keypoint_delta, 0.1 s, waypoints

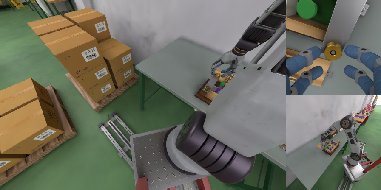R 480 422 457, 5 99 11, -92 0 39, 36, tips 18 -26 146, 18 25 146, -18 25 147, -18 -25 146. Base. Camera 519, 0 83 56, 100 0 0

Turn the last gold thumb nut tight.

R499500499489500539475500465t500500500i500501499m500500499r500500499 B501500500
